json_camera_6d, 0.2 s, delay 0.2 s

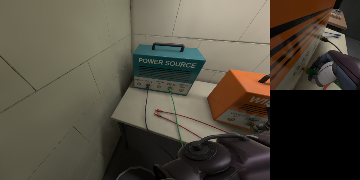R 653 212 488, -2 37 93, 93 36 -13, 9, tips 13 29 104, 19 51 106, 5 50 104, -9 36 47, -18 35 43. Base. Head -28 43. Camera 1359, 0 -73 -68
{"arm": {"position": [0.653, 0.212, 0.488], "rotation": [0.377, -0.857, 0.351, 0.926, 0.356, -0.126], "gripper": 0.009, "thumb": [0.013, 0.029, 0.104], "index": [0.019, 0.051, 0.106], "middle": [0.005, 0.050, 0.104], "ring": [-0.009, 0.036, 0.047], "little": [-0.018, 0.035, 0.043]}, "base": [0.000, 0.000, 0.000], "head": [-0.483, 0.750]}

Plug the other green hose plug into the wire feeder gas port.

{"arm": {"position": [0.651, 0.211, 0.489], "rotation": [0.377, -0.858, 0.350, 0.926, 0.355, -0.126], "gripper": 0.000, "thumb": [0.019, 0.050, 0.096], "index": [0.018, 0.036, 0.100], "middle": [0.004, 0.045, 0.102], "ring": [-0.009, 0.036, 0.046], "little": [-0.018, 0.035, 0.043]}, "base": [0.000, 0.000, 0.000], "head": [-0.482, 0.750]}
